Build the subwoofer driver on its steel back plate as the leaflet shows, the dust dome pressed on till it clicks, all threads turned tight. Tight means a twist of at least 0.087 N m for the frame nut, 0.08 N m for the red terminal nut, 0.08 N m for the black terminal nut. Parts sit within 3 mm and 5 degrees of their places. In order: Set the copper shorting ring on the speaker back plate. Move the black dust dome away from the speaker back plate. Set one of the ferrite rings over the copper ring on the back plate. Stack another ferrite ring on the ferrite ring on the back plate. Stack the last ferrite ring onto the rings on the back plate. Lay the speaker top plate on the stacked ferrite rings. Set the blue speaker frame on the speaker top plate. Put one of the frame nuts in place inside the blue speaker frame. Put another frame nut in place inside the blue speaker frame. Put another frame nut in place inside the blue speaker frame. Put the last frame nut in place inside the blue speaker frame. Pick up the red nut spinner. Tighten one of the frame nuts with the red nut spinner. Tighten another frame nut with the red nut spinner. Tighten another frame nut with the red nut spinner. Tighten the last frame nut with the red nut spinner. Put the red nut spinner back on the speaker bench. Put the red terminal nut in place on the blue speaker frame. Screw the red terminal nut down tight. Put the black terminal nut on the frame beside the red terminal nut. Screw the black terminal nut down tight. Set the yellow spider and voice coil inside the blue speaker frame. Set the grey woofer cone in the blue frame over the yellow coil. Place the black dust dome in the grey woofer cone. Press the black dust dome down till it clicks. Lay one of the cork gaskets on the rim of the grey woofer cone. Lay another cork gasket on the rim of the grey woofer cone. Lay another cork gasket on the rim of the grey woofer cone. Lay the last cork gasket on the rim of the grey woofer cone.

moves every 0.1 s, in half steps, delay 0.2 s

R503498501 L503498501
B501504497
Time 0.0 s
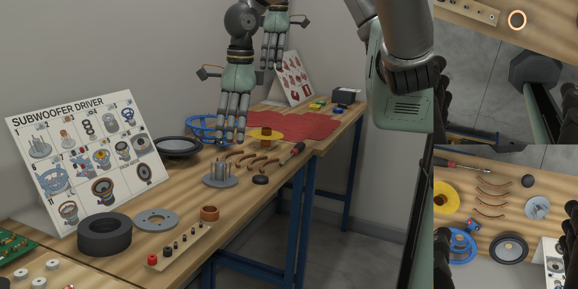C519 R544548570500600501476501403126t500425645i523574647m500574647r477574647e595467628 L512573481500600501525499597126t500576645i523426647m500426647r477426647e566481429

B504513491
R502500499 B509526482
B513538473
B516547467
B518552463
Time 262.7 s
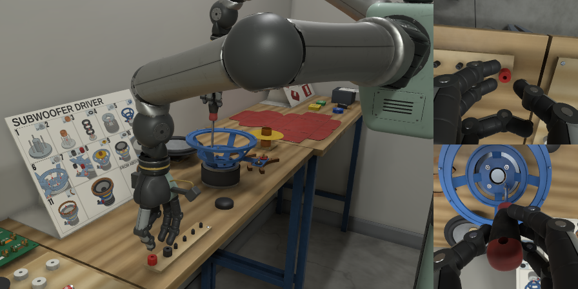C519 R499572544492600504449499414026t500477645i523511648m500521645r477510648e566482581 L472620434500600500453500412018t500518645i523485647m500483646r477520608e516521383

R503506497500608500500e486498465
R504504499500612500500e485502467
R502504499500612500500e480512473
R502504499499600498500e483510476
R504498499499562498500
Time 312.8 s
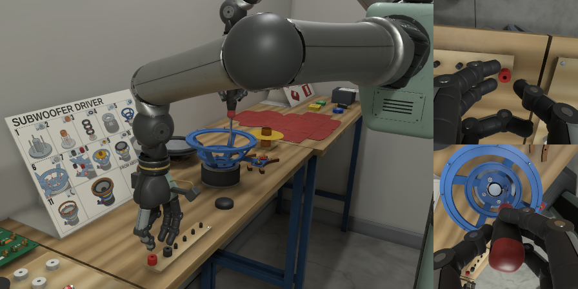C519 R512571549504600495594498534026t500478645i523502641m500522645r477504644e578466578 L472620434500600500453500412018t500518645i523485647m500483646r477520608e516520383

R506498498501388502500e489500479
R506498498501390502500e490498476
R506496498500390500500e493496479
R506498500500388500500e494496483
R507498502501388502500
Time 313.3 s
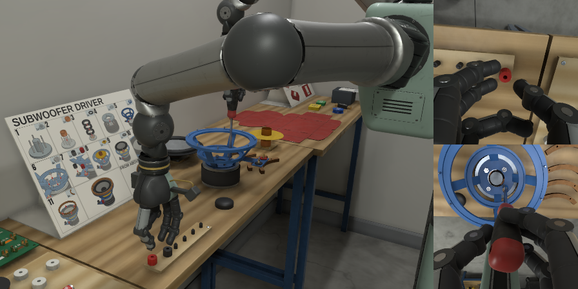C519 R513571549506600500518499598026t500478645i523502641m500522645r477504644e576466575 L472620434500600500453500412018t500518645i523485647m500483646r477520608e516520383

R507498502501390502500
R506496500500396500500
R504498501500436500500
hold
R503498503
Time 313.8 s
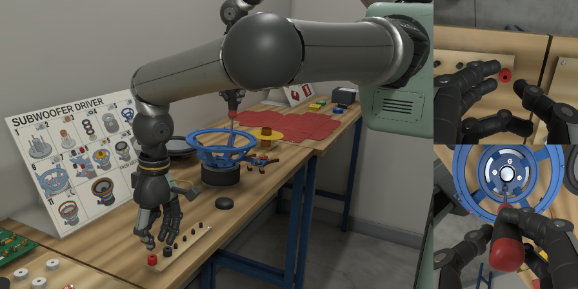C519 R514571549503600506428499569026t500478645i523502641m500522645r477504644e579461568 L472620434500600500453500412018t500518645i523485647m500483646r477520608e516520383

hold
R504498501
R504500499
R504504499500506500500
R503508501500546500500
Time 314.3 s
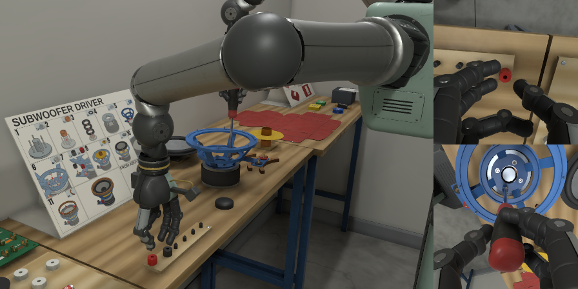C519 R514572549503600506425499566026t500478645i523502641m500522645r477504644e579461568 L472620434500600500453500412018t500518645i523485647m500483646r477520608e516520383

R501508502500590500500
R501506504500608500500
R501502504500612500500
R503502501500612500500
R503502501500612500500
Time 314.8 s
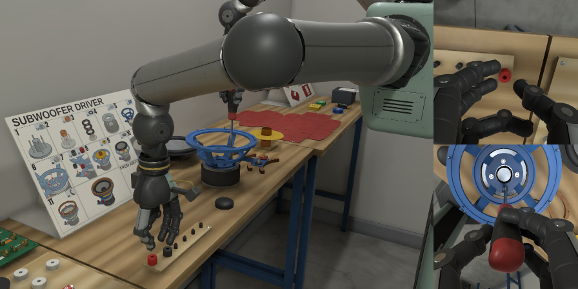C519 R513573549506600503482498598026t500478645i523502641m500522645r477504644e575467576 L472620434500600500453500412018t500518645i523485647m500483646r477520608e516520383

R503502503500610500500
R504502505499610498500
R504504505499610498500
R504504505500612500500
R504502505502612499500
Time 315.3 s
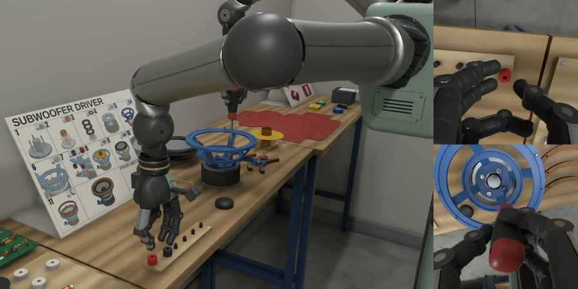C519 R513573549506600496577499564026t500478645i523502641m500522645r477504644e574476588 L472620434500600500453500412018t500518645i523485647m500483646r477520608e516520383

R505504503502610499500e498528526
R505504503500610500500
R507504502500612500500
R507504502499612498500e497524516
R507504502499610498500e501502502
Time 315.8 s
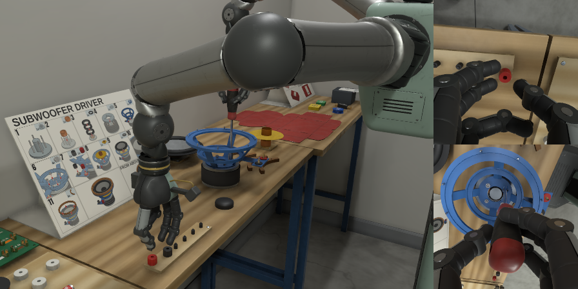C519 R513573550499600493593499463026t500478645i523502641m500521645r477504644e575484597 L472620434500600500453500412018t500518645i523485647m500483646r477520608e516520383

R507504502502610499500e499498498
R506504500502602499500e499492492
R504502499500564500500
hold
Re499494496
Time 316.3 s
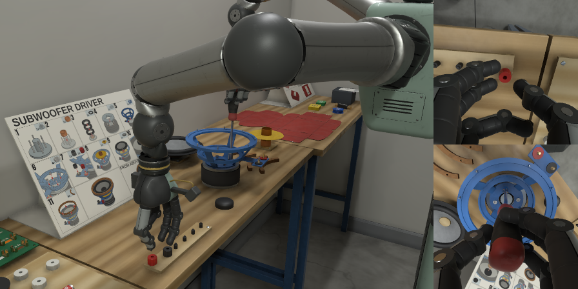C519 R514574550494600497521498402026t500478645i523503641m500522645r477504644e576483597 L472621434500600500453500412018t500518645i523485647m500483646r477520608e516521383

R505498503500500500500
R504498501
R504498499500504500500
R504500501500530500500
R504502501500556500500e493508498
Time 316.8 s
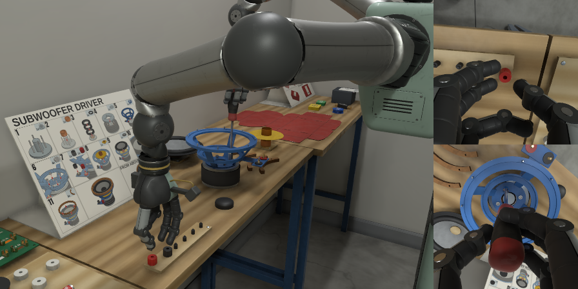C519 R514574550494600497516498401026t500478645i523503641m500522645r477504644e576482596 L472620434500600500453500412018t500518645i523485647m500483646r477520608e516520383

R504500501500566500500e496494489
R504500499500562500500e496492487
R504498501500540500500
hold
hold
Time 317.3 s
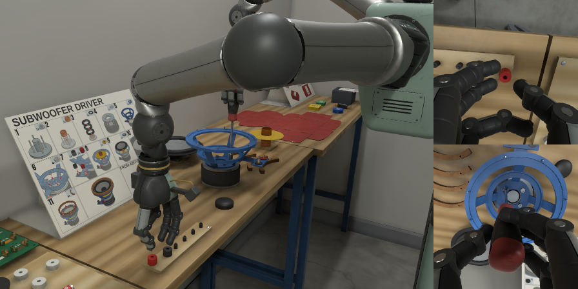C519 R514574550494600500467498406026t500478645i523503641m500522645r477504644e575482595 L472620434500600500453500412018t500518645i523485647m500483646r477520608e516520383

R504498501500528500500e496500493
R504498499500558500500e494490483
R504498499500568500500
R504498499502564499500e490502489
R504498499500538500500
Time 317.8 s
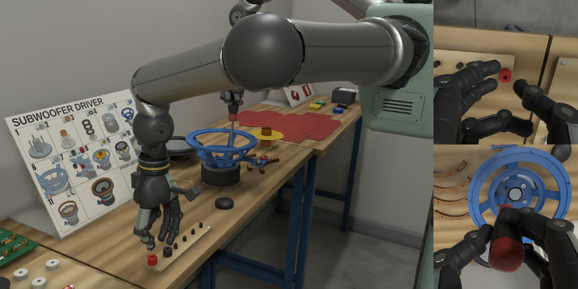C519 R514574550494600502440498420026t500478645i523503641m500522645r477504644e575481594 L472620434500600500453500412018t500518645i523485647m500483646r477520608e516520383

R504498501500514500500
hold
hold
R503498501500528500500e499486484
R502498499500558500500
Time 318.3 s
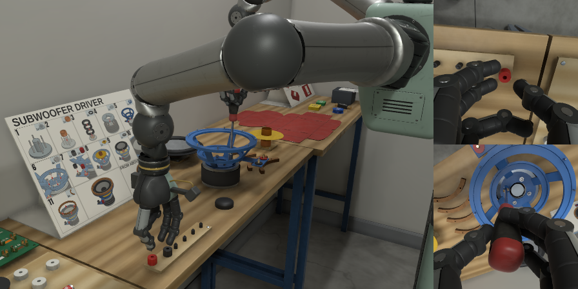C519 R514574550495600503423498437026t500478645i523503641m500522645r477504644e574481593 L472620434500600500453500412018t500518645i523485647m500483646r477520608e516520383

R503498497500568500500e489500487
R504498499500562500500e494490481
R503498501501540502500
hold
R504498501500502500500
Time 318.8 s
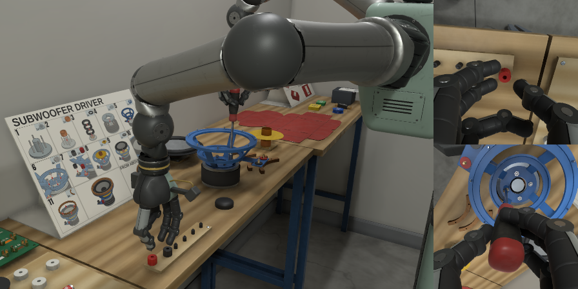C519 R514574549497600505402498481026t500478645i523503641m500522645r477504644e574479589 L472620434500600500453500412018t500518645i523485647m500483646r477520608e516520383

hold
hold
R504500501500524500500
R504502501500550500500e489508493
R502502499500558500500
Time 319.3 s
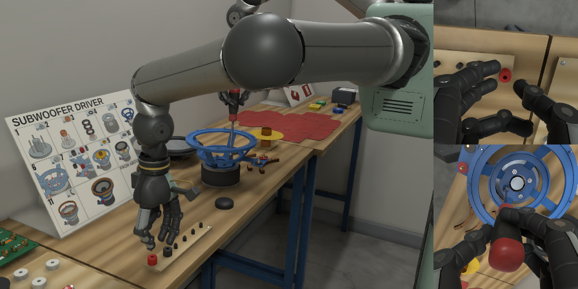C519 R514574549497600506401498486026t500478645i523503641m500522645r477504644e573479589 L472620434500600500453500412018t500518645i523485647m500483646r477520608e516520383

R502502499500554500500
R503502501500534500500
hold
hold
R504502501500500500500
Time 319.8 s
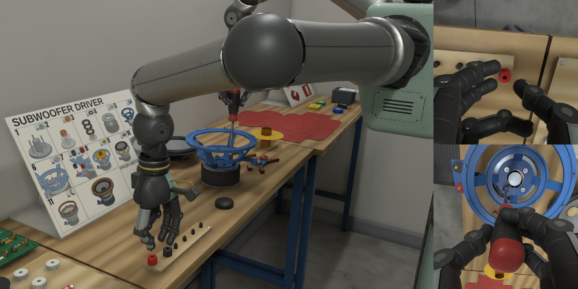C519 R514574549500600506404498528026t500478645i523502641m500521645r477504644e571481589 L472620434500600500453500412018t500518645i523485647m500483646r477520608e516520383

R504498501500498500500
R503488501500488500500
R503478501500472500500
R505480503500438500500
R505490503500406500500e516476497
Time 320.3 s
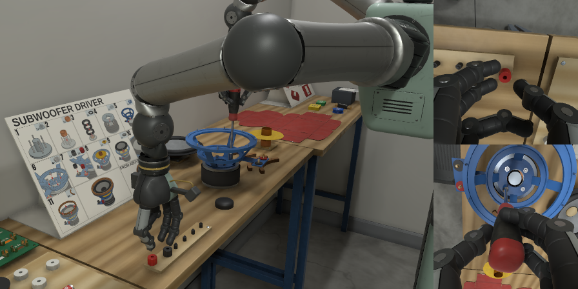C519 R514572549500600506402498518026t500478645i523502641m500522645r477504644e572480589 L472621434500600500453500412018t500518645i523485647m500483646r477520608e516520383

R503496503500392500500e516476497
R501498502498390501500
R501498502498392501500e515484499
R501498504501390502500
R501498502501390502500e513482494
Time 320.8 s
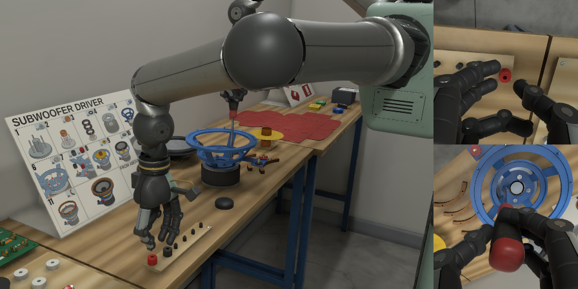C519 R514571549495600503430498429026t500478645i523502641m500522645r477504644e577474589 L472620434500600500453500412018t500518645i523485647m500483646r477520608e516520383

R500496500498392501500
R500496500500390500500
R499498503501388502500e504484482
R498498501500392500500
R497496499500392500500
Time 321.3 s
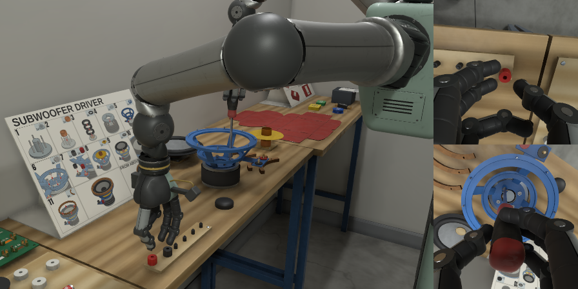C519 R513571549494600497528498404026t500478645i523502641m500522645r477504644e580469587 L472620434500600500453500412018t500518645i523485647m500483646r477520608e516520383

R499498498499388503500e497484472
R500498500499388503500
R502496499501390502500e491492473
R502498499500390500500e486500477
R502498499500392500500e483508487
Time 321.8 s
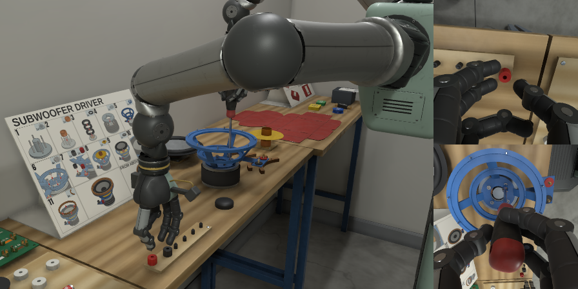C519 R512571549500600493597498477026t500478645i523502641m500522645r477504644e580465580 L472620434500600500453500412018t500518645i523485647m500483646r477520608e516520383

R502498499501392502500e484512491
R504500499501388502500e482512491
R505498496500388500500e484510489
R506496498500390500500e486504484
R506498498500390500500e490502482
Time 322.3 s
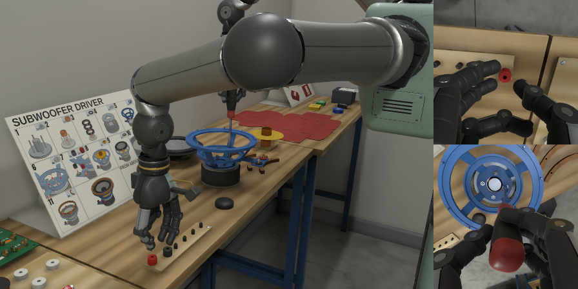C519 R512571548506600497569498572026t500478645i523503641m500522645r477504644e577467577 L472620434500600500453500412018t500518645i523485647m500483646r477520608e516520383

R504498499501390502500
R504498499501388502500e497494478
R506496500500390500500
R506498500500388500500
R505498503500390500500
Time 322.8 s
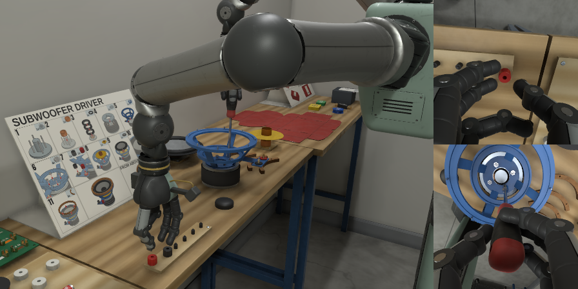C519 R513571548506600503471498596026t500478645i523502641m500522645r477504644e576465572 L472620434500600500453500412018t500518645i523485647m500483646r477520608e516520383

R507498502500398500500
R504498501498436501500
hold
R503498503
R503498503500500500500
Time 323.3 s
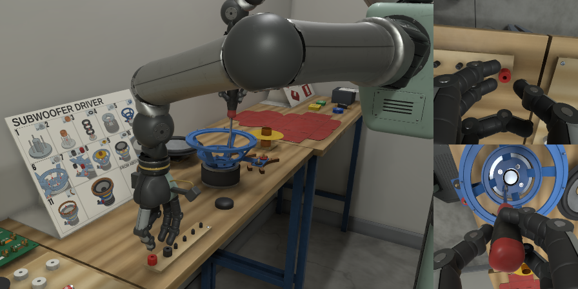C519 R513571548502600506416499554026t500478645i523503641m500522645r477504644e579460566 L472620434500600500453500412018t500518645i523485647m500483646r477520608e516520383

hold
hold
R506498500
R509498501501500502500
R509498503
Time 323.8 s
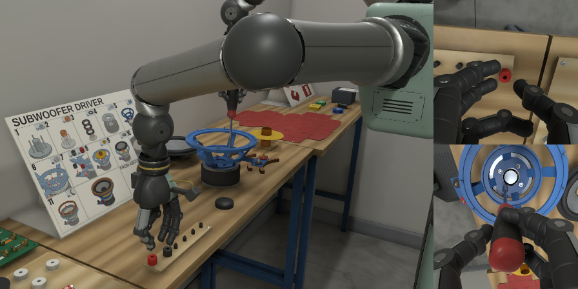C519 R513571548502600506416499554026t500478645i523502641m500522645r477504644e579460566 L472620434500600500453500412018t500518645i523485647m500483646r477520608e516520383

hold
hold
hold
R503502501
R501508502499508498500
R501510502499542498500
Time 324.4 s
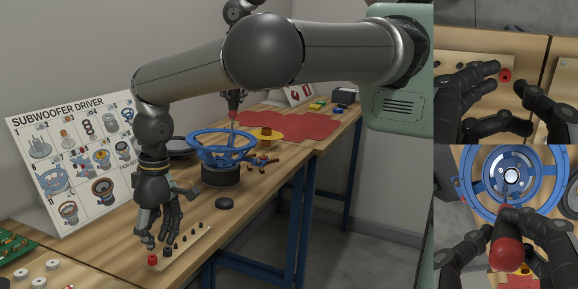C519 R514572549502600506416498554026t500478645i523503641m500522645r477504644e580460566 L472620434500600500453500412018t500518645i523485647m500483646r477520608e516520383

R501508502500580500500
R501504502498596501500
R503502501500602500500e478540548
R503502503500602500500
R501504504500594500500
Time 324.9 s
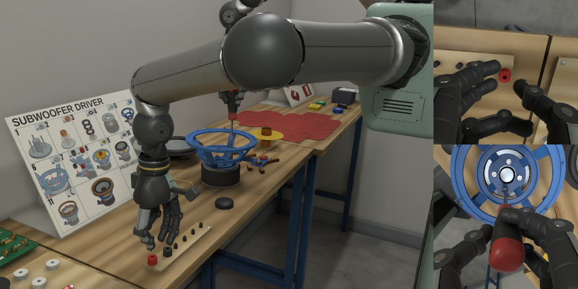C519 R513573549505600503461499592026t500478645i523502641m500522645r477504644e576466574 L472620434500600500453500412018t500518645i523485647m500483646r477520608e516520383

R503502501500558500500
R504498499500522500500
hold
hold
R503500503500528500500
